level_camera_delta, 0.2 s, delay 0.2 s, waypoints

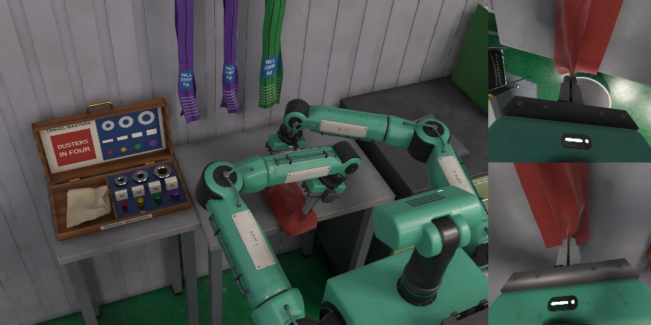R 141 1219 1220, -19 98 -4, -92 -19 -35, 2. L 218 1213 1046, -36 93 -7, 87 37 32, 2. Base. Camera 1282, 2 70 71, 100 -3 0

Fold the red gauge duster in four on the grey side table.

R517517506500500501498 L517522506496500513498 B500499500
